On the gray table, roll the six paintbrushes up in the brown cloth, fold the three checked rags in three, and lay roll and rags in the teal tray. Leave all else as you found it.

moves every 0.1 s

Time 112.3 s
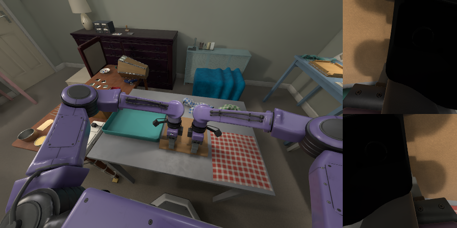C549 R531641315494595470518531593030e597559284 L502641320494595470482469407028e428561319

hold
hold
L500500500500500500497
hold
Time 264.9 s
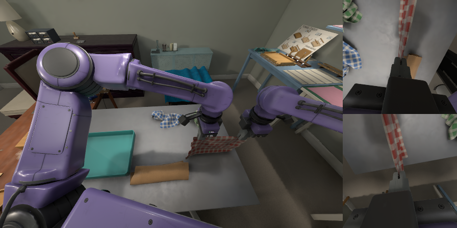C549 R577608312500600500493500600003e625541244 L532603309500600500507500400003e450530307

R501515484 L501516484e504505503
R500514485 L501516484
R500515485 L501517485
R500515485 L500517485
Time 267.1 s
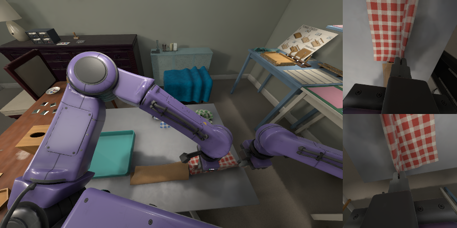C549 R578628292500600500493500600003e633555231 L533625289500600500507500400003e460534308

R501502497499499500500 L501503496499499500500
R501504495497499500500 L501505493498499500500
R501505493496499500500 L502506490497499500500
R502507491495499500500 L502508487496498500500
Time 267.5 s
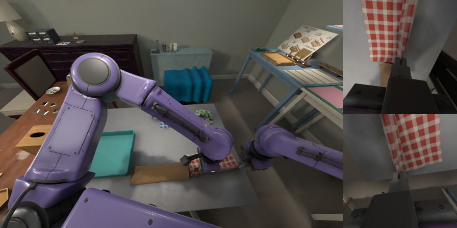C549 R579630291500600497492503600003e633555231 L534627287500600497508497400003e461534308

R503508489495498500500 L503510485496498500500
R503509487494498500500 L504511483496498500500
R503509487494497499500 L504511483496498500500
R502509487493498499500 L503512483495498499500e507511504
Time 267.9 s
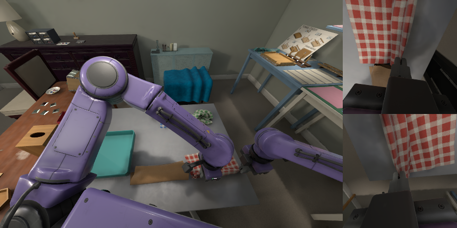C549 R580633286501599490489510599003e633556231 L535631281500600492511492401003e464536309

R502510488493498499500 L503512484495498499500e506512505
R502510488493498499500 L503512484495498499500
R503510487494498499500 L503512484495498499500
R503509486494498499500 L503513483495498499500
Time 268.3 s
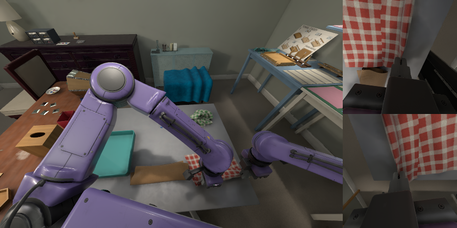C549 R581637282502598482487518597003e633556233 L536636275502599486513486402003e467540310

R503509486493498499500 L503512484495498499500
R502508489494498499500 L502511486495498500500
R501507491494499499500 L502509488496499500500
R501506493496499500500 L501508491497499500500
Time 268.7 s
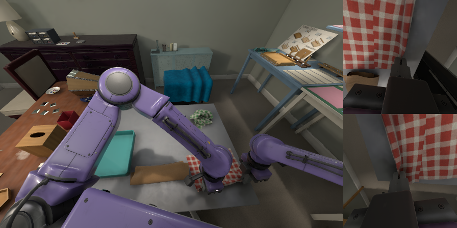C549 R582639278504597475486526596003e633556234 L537639270502598481515481403003e469543310

R501504494497499500500 L501506493498499499500
R501502496
hold
L500500500
hold
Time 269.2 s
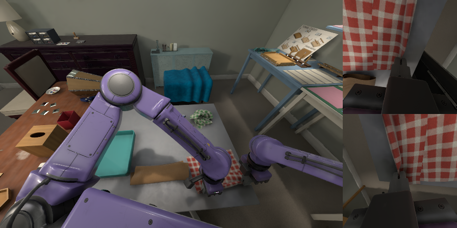C549 R582640277504596473485527595003e633556234 L538641269503598480515480403003e470544311

hold
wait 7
R500500500500500500504 L500500500500500500504
hold
R500500499500500500506 L500500499500500500506
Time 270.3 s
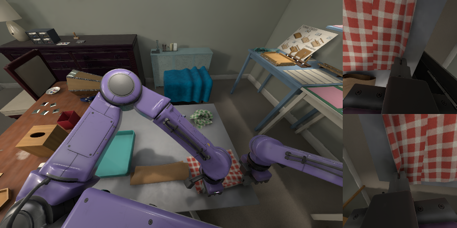C549 R582640277504596473485527595009e633556234 L538641269503598480515480403008e470544311

hold
R499499499500500500509 L500499498499500500509
R499498499 L500497498
R499495498500500499508 L500495498500500500509
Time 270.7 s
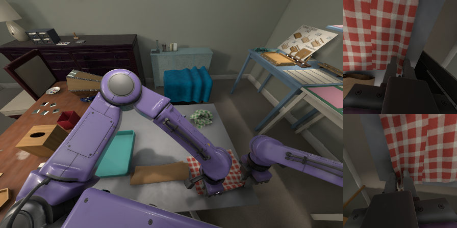C549 R582640276504596473485527595026e633556234 L538640269503598479515479403026e470544311

R500490498 L500490498
R499485498500501500506 L500484497502500501506e498492497
R499480499 L499479498502500501500
R498480502501500500504 L498478501503500501504
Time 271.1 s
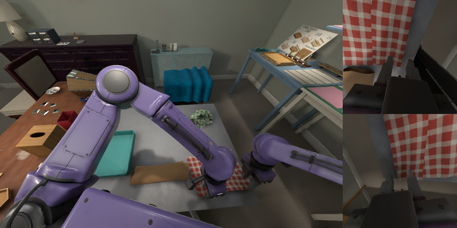C549 R581634276504596473486527595036e633555232 L538634268503598481516481403036e469542310

R497484510503499500500 L497483509504500501500
R494490518506499501500 L496490516505500501500
R493496523508500502500e498498507 L494497522506500501500
R493500526509500502504e498500509 L494501525506500501504
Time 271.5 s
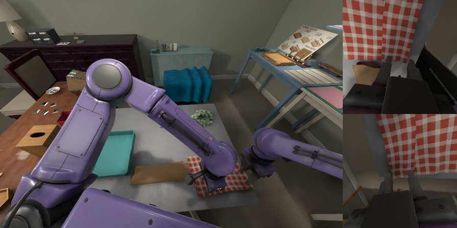C549 R580631282503598480485520597040e632553233 L536631274502599487516487402040e467537308

R493502526509500501500e498501511 L494502525506500501500
R493503526509499501500e497499512 L494502525506499501500
R493503526509499502500 L494503525506499501500
R493503526509499502503 L494503525505499501503
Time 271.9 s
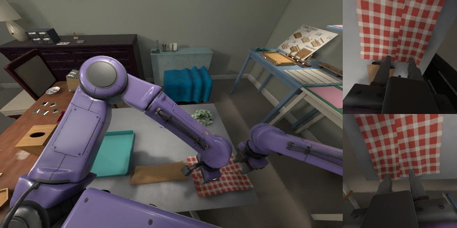C549 R577632291502600491484509598043e631552237 L534632282500600494517494402043e464536308

R494502523508500501500 L495502522505500501500
R495502519507500501500 L496502518504500501500
R496501514505500501500 L497501514503500500500
R497501510504500501500 L498501510502500500500
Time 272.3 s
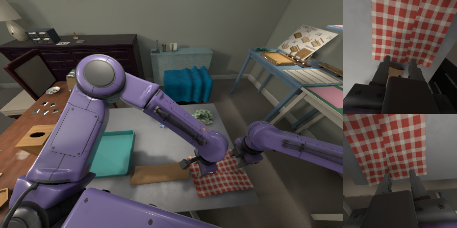C549 R575632297500600498483502599043e630552240 L533632289500600498517498401043e463535308

R499500506
L499500502501500500500
hold
hold
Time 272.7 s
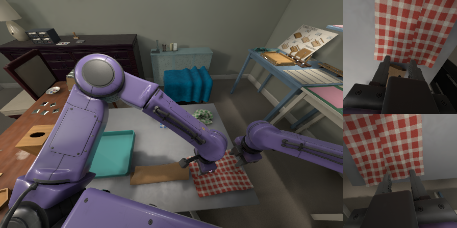C549 R575633299500600500484500599043e630552241 L532632290500600500517500401043e462535308

hold
L500501500
R500501500e501499502 Le502500503
Re501496503 Le503498504
Re500491505 Le505494504
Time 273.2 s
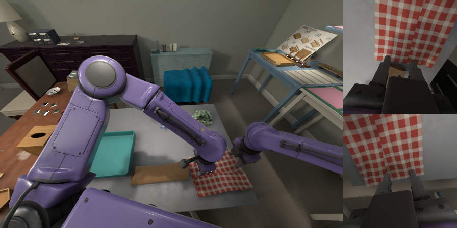C549 R575634299500600500483500599043e630553241 L532634290500600500517500401043e463536309

Re500488506 Le507492503
Re499485507 Le509489503
Re499484508 Le510489503
Re499484508 Le510488503
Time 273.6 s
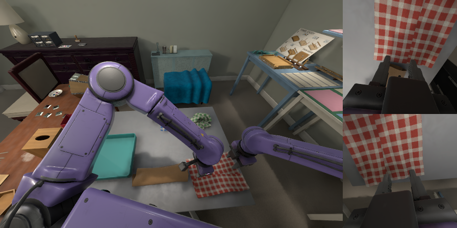C549 R575642299500600500484500599043e630556243 L532642290500600500517500401043e466541310

Re499484508 Le509488502
Re499485508 Le509489502
Re499486507 Le508490502
R500499500e499488506 Le507492502
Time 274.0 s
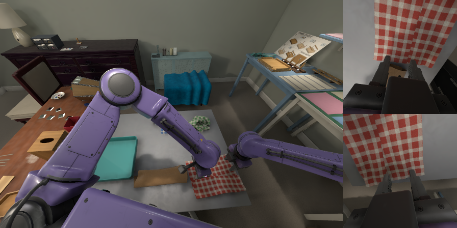C549 R575650299500600499484501599043e630558246 L532650290500600499517499401043e469545311

Re499491505 L500499500
hold
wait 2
R499499500
hold
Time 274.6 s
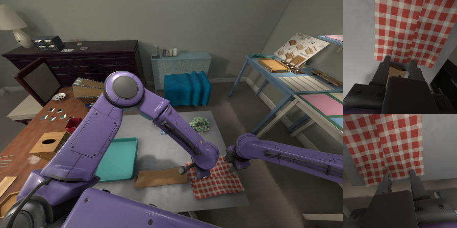C549 R575653299500600500484500599043e629559248 L532653290500600500517500401043e470546311

hold
hold
R501500497 L501500497
R502501493 L502501493500500500497
R503502487499500500500 L503502488
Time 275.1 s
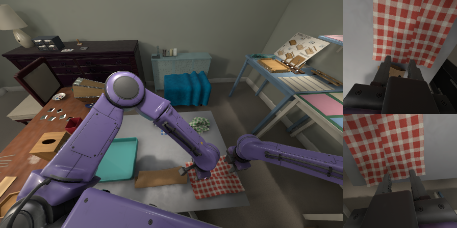C549 R576653298500600500483500599043e630559247 L533653289500600499517500401040e471546311

R504503482499501500496 L504503484
R505505478498501499500 L506505480
R506505475498501499497 L507506477500500500495
R506506472498501499500 L508506475e518503491
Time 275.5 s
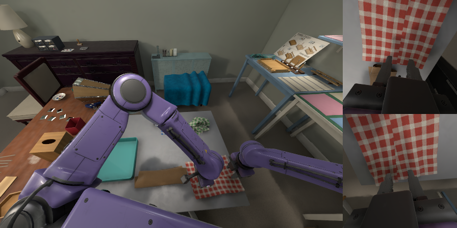C549 R577654290501600498485502599036e632560242 L535655281500600500517500401035e476546308

R506506471498502500497 L508506474e518504491
R506506470498502500500 L508506473e518505491
R507506472497502500500 L507506474500501500496e515508494
R506505475 L506505477e511514498
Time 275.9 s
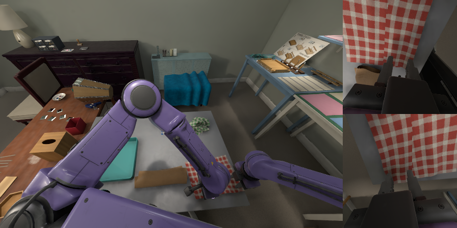C549 R580657280500600495487505599033e634564232 L538657272500600500516500401031e482547305

R505504478498501499497 L506504481e507518502
R503503483 L505503485e504518504
R502502488 L504502489e503513503
R501502493499500500500 Le501507502
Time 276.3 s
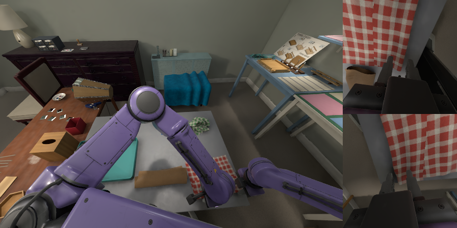C549 R581658274501600494488506599030e635568224 L539658267499600500516500401031e484553306

R501501497 L501501497
L500500499
hold
hold
R500501500501500500500 L499501500e498505503
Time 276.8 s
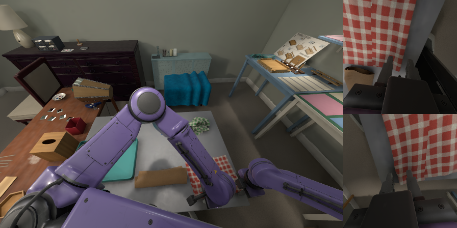C549 R581658273501600493487507599030e636569224 L539658267500600500516500401031e484554306

R500503500502500500500 L499503500e498508504
R500506500503501500500 L500506500501500499500e498513505
R500507500504501500500 L500507501e498513505
R500507500504501501500 L500507500
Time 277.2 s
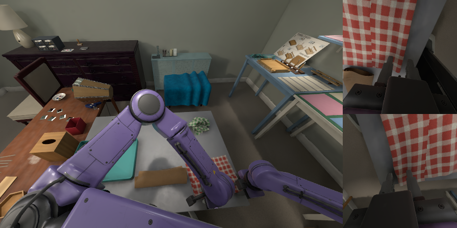C549 R581660273501600497488504599030e636570222 L539660267500600500516500401031e484558308

R499506500504500501500 L500506501
R500506500 L500506500e499507502
R500507500 L500507500e499511503
R500507500 L499507500e498515504
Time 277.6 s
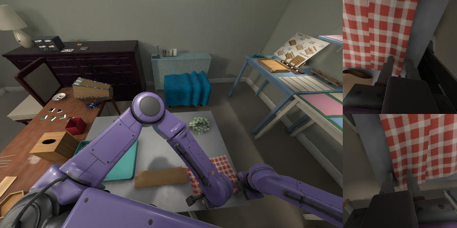C549 R581662273500600500488500599030e636571220 L539662267500600501516501401031e483560309

R500506500 L499507500e496513505
R500505500
R500503500 L500503500
hold
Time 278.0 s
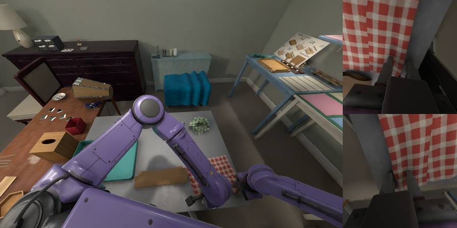C549 R581664273500600500488500599030e636571222 L539664267500600501516501401031e483564309

L500501500
hold
hold
R499501500
L500501500
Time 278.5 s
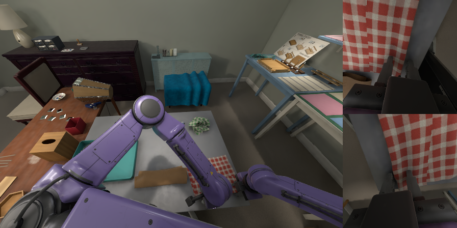C549 R581664273500600500488500599030e636571222 L539664267500600501516501401031e483564309

R500502500 L500503500
R500502500
R500503500500500500496 L500503500500500500495
R500503500 L500504500
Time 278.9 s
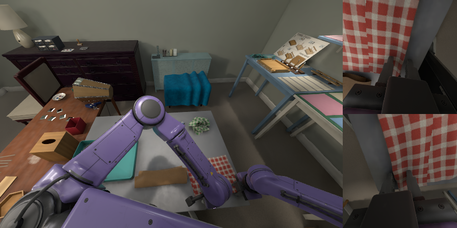C549 R581664274500600500488500599030e636571223 L540665267500600501516501401027e483564310

L500503500
hold
L500502500499500500495
R500502499499500500495
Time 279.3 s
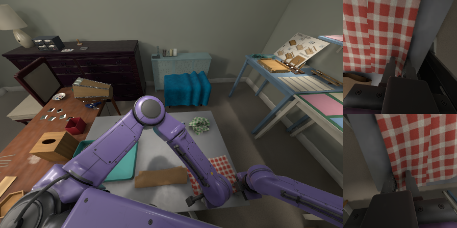C549 R581664274500600501488499599022e636571223 L540664267500600501516501401022e484564309

hold
hold
R500502499499500500494 L500503499499500500494
hold
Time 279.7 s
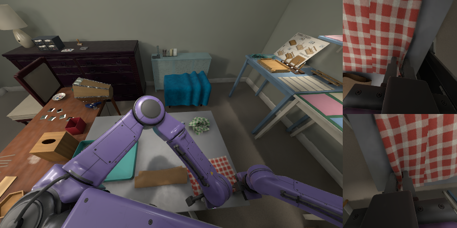C549 R581664274501600501488499599016e636571223 L540664267500600501516501401017e483564309

L500502500
hold
R500502499499500501497 L500502500500500500495
hold
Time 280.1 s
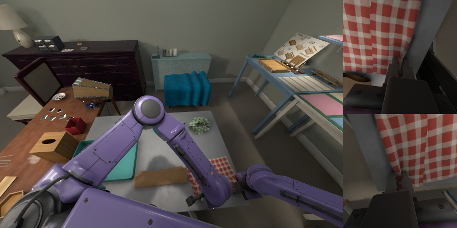C549 R581664274501600500488500599013e636570223 L540664267500600500516500401012e483564309

hold
L499503500
R500502499500500500496 L499503500500500500496
hold
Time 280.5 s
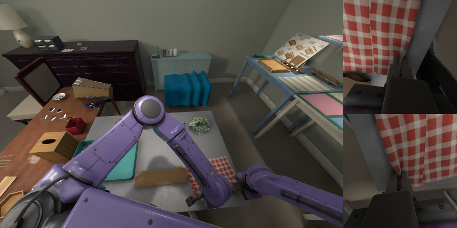C549 R581664274500600500488500599011e636571223 L540664267500600501516501401008e483564309

R500503499
L500502501
R500502499499500500496 L500502501500500500497
L500503501
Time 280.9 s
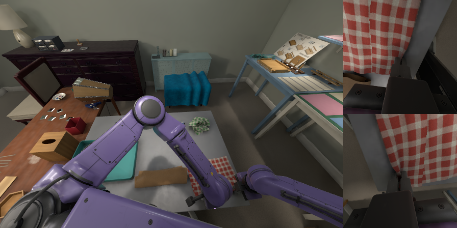C549 R581664274500600501488499599009e636571223 L540664267500600501516501401003e484564309

R500500501500500500500 L500500500500500500505
hold
R500501500500500500497
R500501500
hold
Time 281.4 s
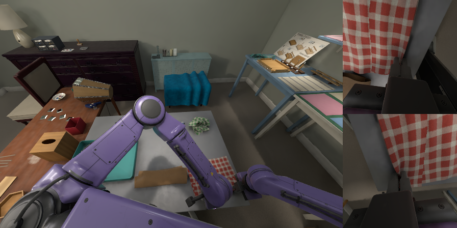C549 R581664274500600501488499599008e636571223 L539664267500600501516501401005e483564309

L500501501500500500495
hold
hold
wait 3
R500500500499500500500 L500498501499500500500
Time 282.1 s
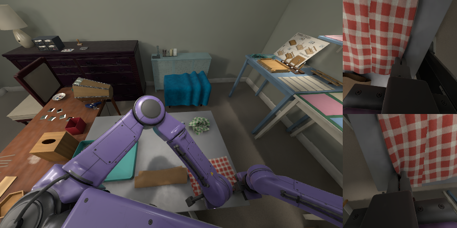C549 R581664274500600501488499599008e636571223 L539664267500600501516501401002e483564309

R500498501498500500500 L500496501498500500500
R500496502497500500500 L500493502497500500500
R500494503496499500500 L500490502496500500500
R500492503495499500500 L500487503495500500500
